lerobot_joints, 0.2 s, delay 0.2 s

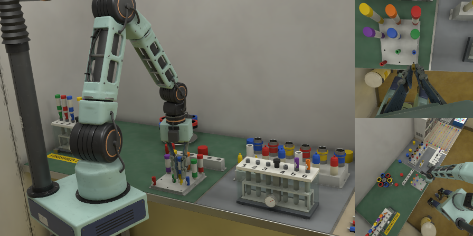R joints -23 19 -13 132 8 30 -30, 371 72 944, 0 0 -100, 56 -83 0, 11. Torso joints 408. Base. Camera -589 -1055 1640, 62 72 -32, 74 -67 -7
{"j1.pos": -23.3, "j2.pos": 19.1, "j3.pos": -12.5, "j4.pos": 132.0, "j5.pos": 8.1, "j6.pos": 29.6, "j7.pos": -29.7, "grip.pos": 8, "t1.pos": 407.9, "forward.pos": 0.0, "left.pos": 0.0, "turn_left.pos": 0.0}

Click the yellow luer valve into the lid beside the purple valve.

{"j1.pos": -22.3, "j2.pos": 8.5, "j3.pos": -15.6, "j4.pos": 126.7, "j5.pos": 3.0, "j6.pos": 45.4, "j7.pos": -29.4, "grip.pos": 0, "t1.pos": 407.8, "forward.pos": 0.1, "left.pos": 0.1, "turn_left.pos": 0.0}
